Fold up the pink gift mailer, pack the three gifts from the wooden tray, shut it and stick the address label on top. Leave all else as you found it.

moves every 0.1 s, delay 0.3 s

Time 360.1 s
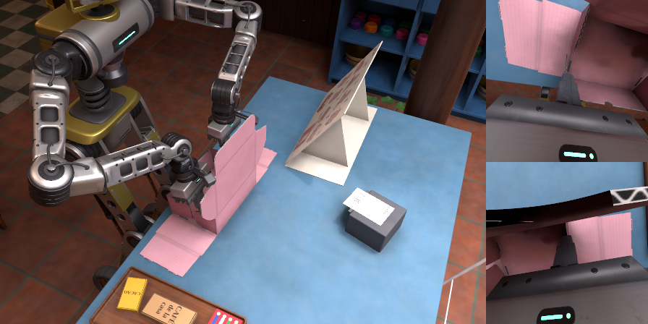C544 R476739444528595485453500412000e403674411 L487738501500600500451500413000e504666569

L513515492
L506518496
L501514499
R501515498
hold
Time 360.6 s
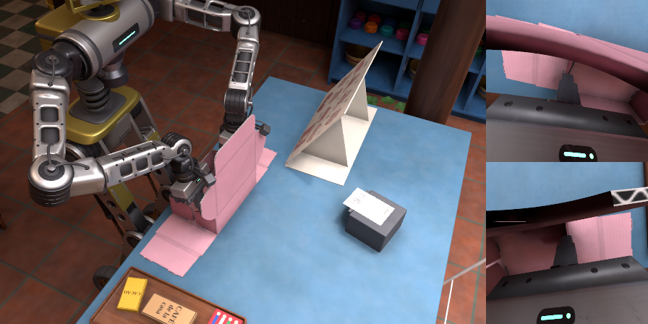C544 R476739444528595485453500412000e403674411 L495742497499600500451500413000e502668565

hold
R500501498
R497489496501500502500
R486484485503500504500
R473487473506501508500
R464497462508502511500
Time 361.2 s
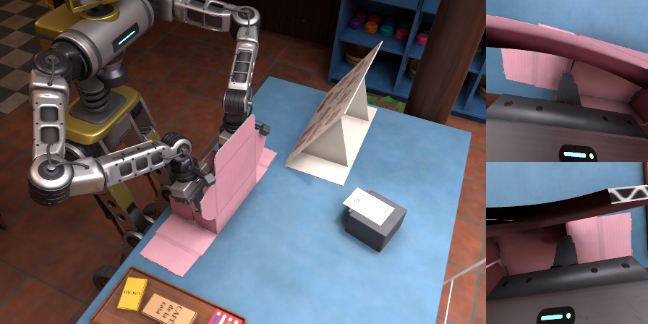C544 R476739444528595485453500412000e403674411 L495742497500600500451500413000e502668565

R460506457509501512500
R459512457508501512500
R462516459506501511500
R471525465502501509500
R480533471499501506500
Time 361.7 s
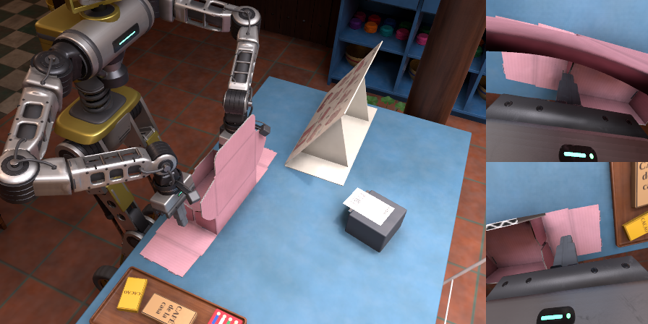C544 R461734429513599495452502412000e386668408 L495742497500600500451500413000e502668565

R489535481498500504500e503504500
R495532488498500502500
R499527494
R501523499
R504513505
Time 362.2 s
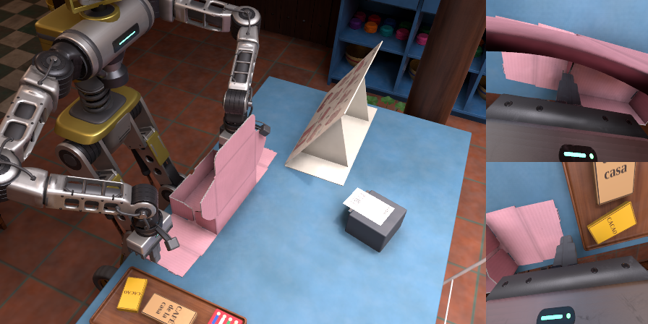C544 R446748412500600499450499413000e379668408 L495742496500600500451500413000e502668565

R506505509
R506499508501500499500
R503496503503500499500
R503491502505500497500
R504486503506500497500
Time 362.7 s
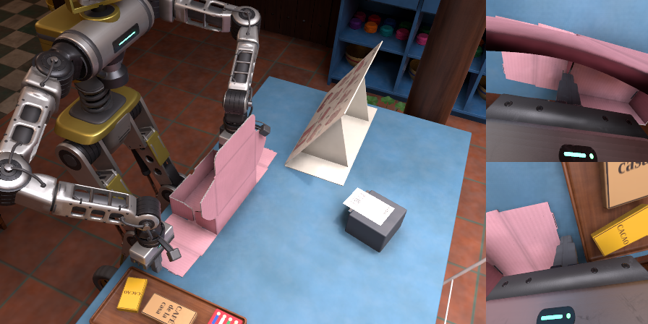C544 R447756413499600498450498413000e383671408 L495742496500600500451500413000e502668565

R505482506507499496500
R507479509507499496500
R509480513508500496500
R511483516509500495500
R513488519511500494500
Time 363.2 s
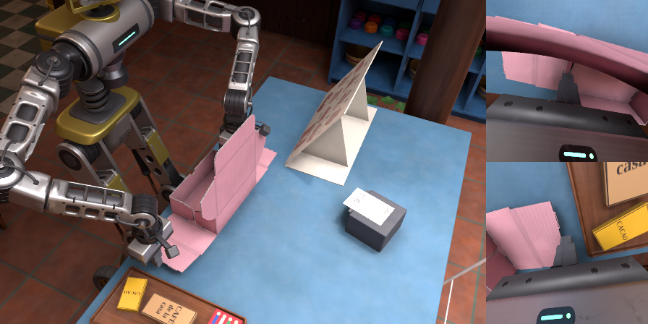C544 R447751414503600505450506413000e379668408 L495742496500600500451500413000e502668565

R515494521512500492500
R517502521511500489500 L501510500
R517504517509502486520 L501507500
R515496512507504485500 L501506500
R513487510505505484540
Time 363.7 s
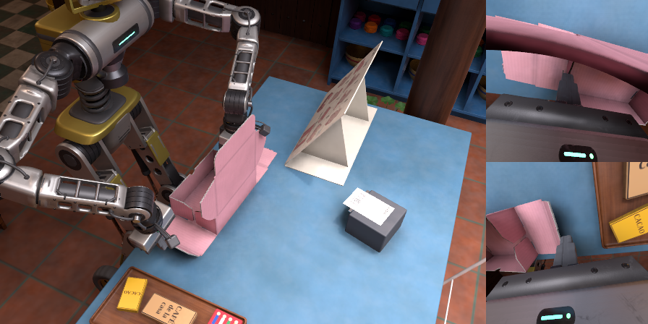C544 R451742420511598519451522416000e377667408 L495742496500600500451500413000e502668565

R510486509500506484530
R508490510496508485527
R508495513494508487500
R509498516494507488500
R511500521495506490500
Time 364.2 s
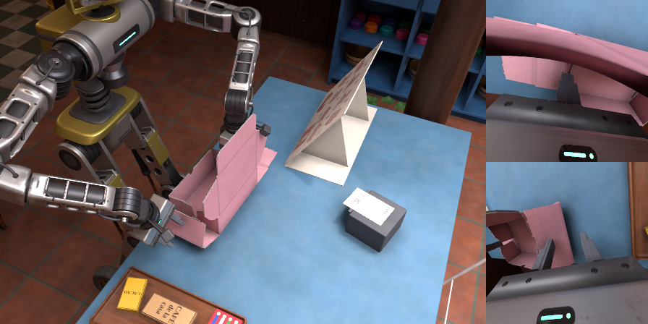C544 R458740428537588529456545422050e369665410 L496742496500600500451500413000e502668565

R514501525496504492487
R516501527498502496500
R516500527499501499488
R516499525e523511497
R514502522499500501500
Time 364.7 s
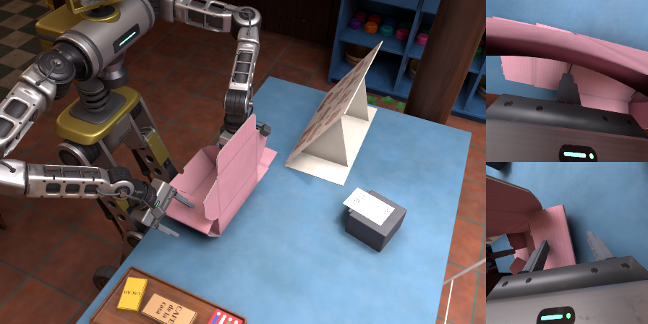C544 R463737436560579514456547424073e368665410 L496742496500600500451500413000e502668565

R511506514493499504500
R507511507487499508495
R505516501484500510500
R503520495484501511492
R504525492483501512500
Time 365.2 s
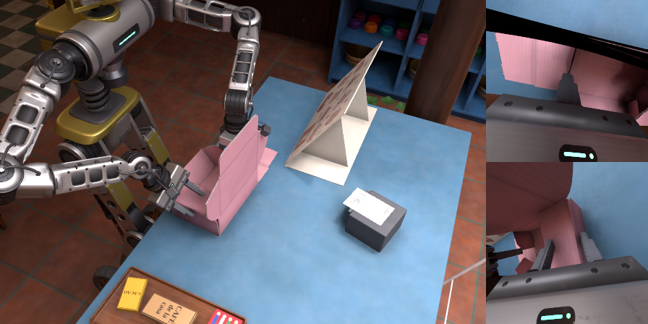C544 R471737450561579509456543421051e379672409 L496742496500600500451500413000e502668565

R501531489482501514482
R501536485483502513500
R503503498501500500500 L503503498
R503503497503500500510
R504507500499499502510
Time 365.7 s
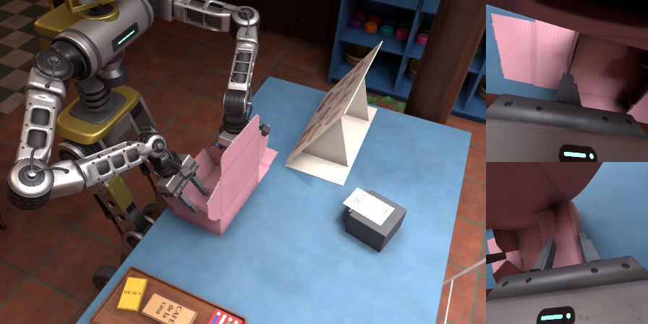C544 R473737452552585490453518414046e393677410 L495742497500600500451500413000e502668565

hold
hold
hold
hold
hold
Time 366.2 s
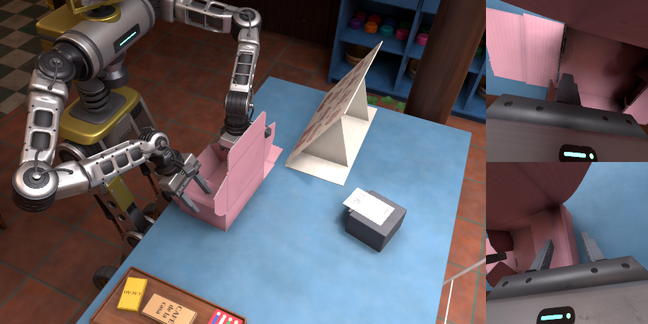C544 R474736451551585488454515413055e393677410 L496743497499600500451500413000e502669565

L500500499
L500500499500500500510
L500491500500512500508
L500479501500528500515
L501473503500539500500
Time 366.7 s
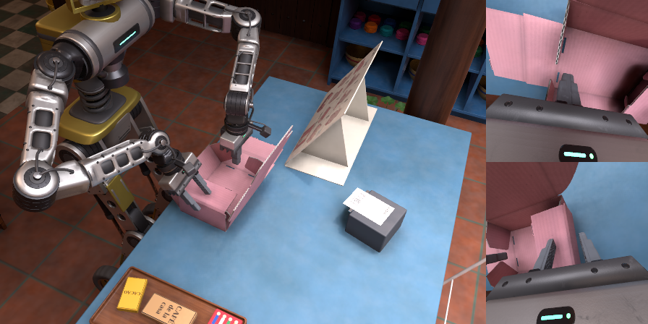C544 R474736452551585488454515413046e394677410 L496743496499600500451500413000e502668565

L501475504500543500531e503483506
L501482504500544500500e502486505
L502491505500544500528e502491507
L503497507500544500500
L503500508500545500527
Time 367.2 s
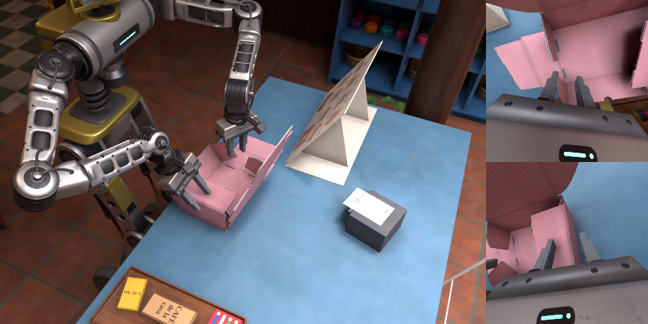C544 R474736452551585488454516413046e394677410 L496734497500600500419500442033e503663568

L502500507500545500500
L502501507500544500500
L502505505500531500500e501498505
Re501498500 L501512502500514500500e500502500
R497507497 L501511499
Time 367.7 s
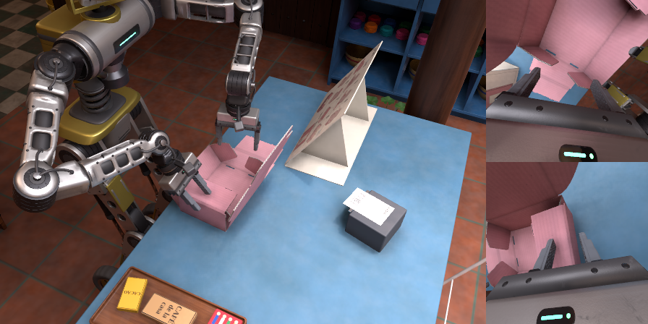C544 R474736452551585488454516413046e394678410 L497730501500600500404500528097e504661571

hold
L500502500
hold
hold
hold
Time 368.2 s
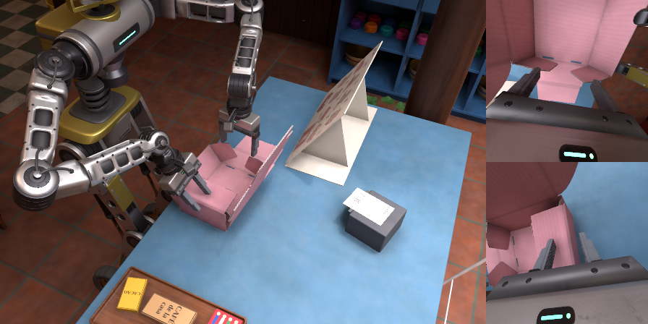C544 R474736452551585488454515413046e394677410 L498734502499600500416500555097e504662572

hold
L499500500
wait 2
L501503500500500500496
L501506500500500500487
L502506499
L503504497500499500490
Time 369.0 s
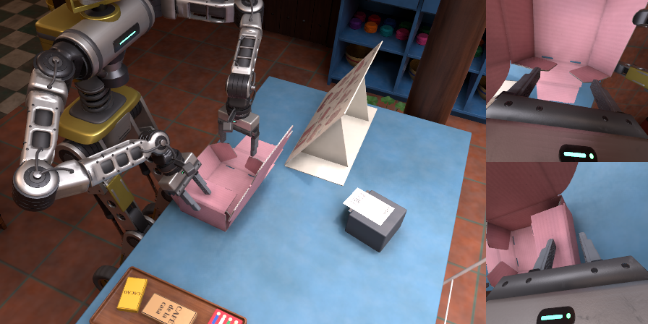C544 R474736452551585488454516413046e394677410 L497734503500600500416500554097e504662572

L504504496
L505505495500498500492
L505505496500497500500
L504505496500497499486
L502506497500497499500
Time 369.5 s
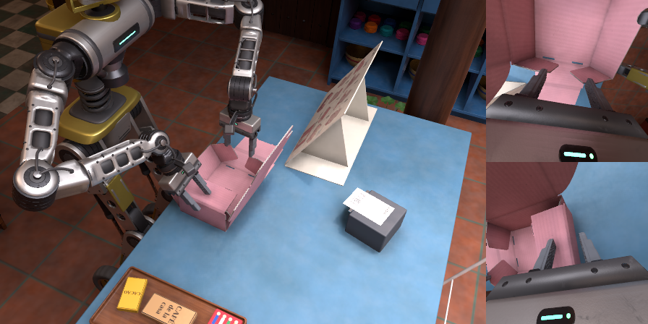C544 R474736452551585488454515413046e394677410 L498735502500600500415500553074e504663572

L501506498500497500485
L500508499
L500507498500499500489
L499509499500500500500
L499509499
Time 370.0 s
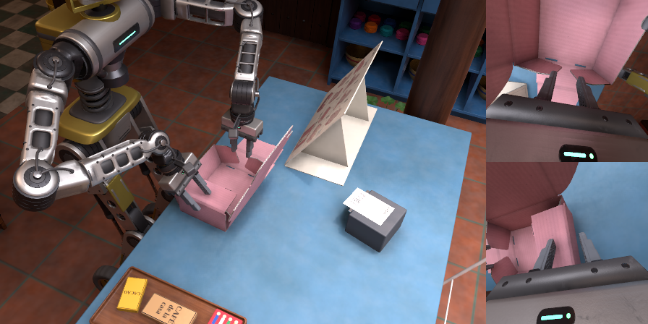C544 R474736452551585488454516413046e394677410 L500737500500600500413500549037e504664570

L500513500
L499516501
L500516502
hold
hold
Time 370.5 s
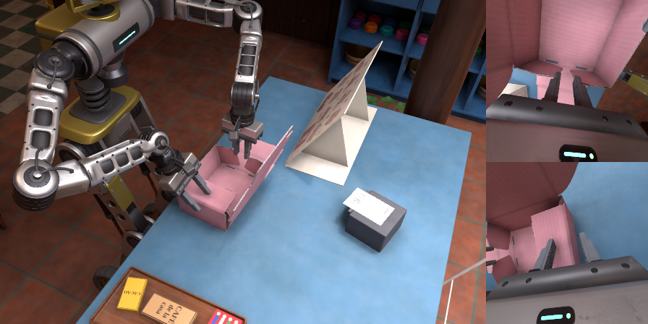C544 R474736452551585488454515413046e394677410 L500739499500600499413500549024e504665569

L499504503
L500494503501500501500
L500489502500503500500
L501489501500505499540
L501494500500504500540
